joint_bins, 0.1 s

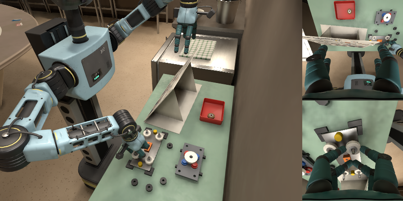R joints 100 71 -112 125 91 -67 -118, 393 -221 51, 4 21 -98, -99 17 0, 28, tips 19 -21 131, 19 24 131, -19 7 126, -19 -6 126. L joints 126 14 -91 57 -63 115 -42, 491 88 401, 0 0 -100, 0 -100 0, 112, tips 19 66 131, 19 -66 131, -19 -66 131, -19 66 131. Torso joints 654. Base. Camera 640 -609 729, -30 68 -67, 93 37 -5

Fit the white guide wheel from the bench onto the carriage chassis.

127 127 127 127 128 129 128 30 128 128 128 128 128 128 128 128 128 128 128 128 128 128 128 128 128 128 128 255 128 128 128 128 128 128 128 128 128 128 128 128 128 128 128 128
